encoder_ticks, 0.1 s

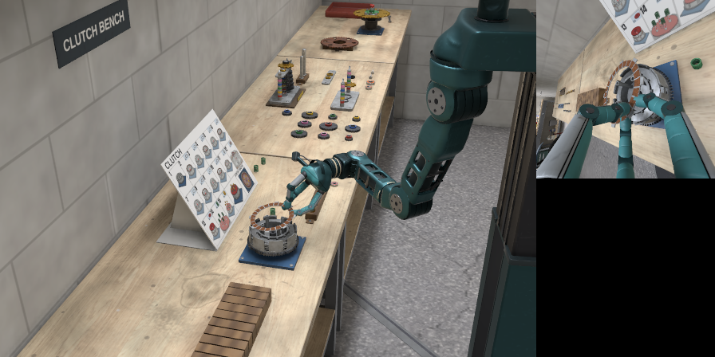R joints 57 14 80 95 -94 95, 472 -182 985, 65 49 -57, -45 -35 -82, 13, tips 0 -1 147, 19 11 153, -19 11 153. Torso joints 760. Base. Camera 304 1362 1905, 13 -87 -47, -99 -13 -2
2696,2210,2963,3133,982,3125,13,0,-1,147,19,11,153,-19,11,153,760,0,0,2048

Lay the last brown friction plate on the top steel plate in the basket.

2702,2195,2936,3147,995,3084,15,0,15,135,14,9,151,-14,9,151,760,0,0,2048
